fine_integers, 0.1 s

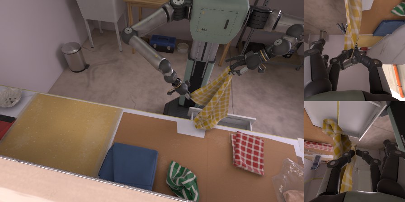R 425 -65 1028, -16 58 -80, -93 -37 -8, 0, tips 0 -7 146, 23 77 145, 0 10 148, -23 86 142. L 430 110 1286, 9 -69 -72, 99 2 11, 0, tips 0 5 143, 23 -77 145, 0 -6 148, -23 -78 145. Base. Camera 1230 -143 1979, -59 -13 -79, -22 98 1
42549,-6544,102779,-22015,14459,6708,0,0,-744,14629,2303,7708,14476,0,971,14770,-2303,8613,14179,42977,11028,128581,17623,17160,-6007,0,0,459,14342,2303,-7730,14498,0,-639,14838,-2303,-7801,14484,0,0,0

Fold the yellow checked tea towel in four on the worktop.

42864,-8221,105028,-21764,15206,5569,10,0,2017,12952,2303,7716,14469,0,-2912,12194,-2303,8675,14142,43263,11498,129425,17460,17301,-5726,0,0,-1687,13070,2303,-7798,14509,0,3235,12129,-2303,-7848,14447,7,-1,1
